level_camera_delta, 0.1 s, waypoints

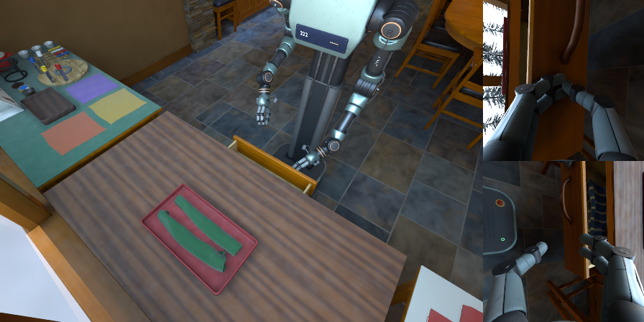R 124 907 989, 0 76 -65, -51 -56 -65, 50, tips 0 -34 146, 12 33 147, -12 33 147. L 274 1021 740, -80 48 -35, 33 85 41, 0, tips 0 7 144, 12 -5 146, -12 0 143. Base. Camera 1724, 0 78 62, 100 0 0

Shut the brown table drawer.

R499501500500500500499t500500500i500500500m500500500 L487500478500500500501t500498500i500500500m500495502 B500500500
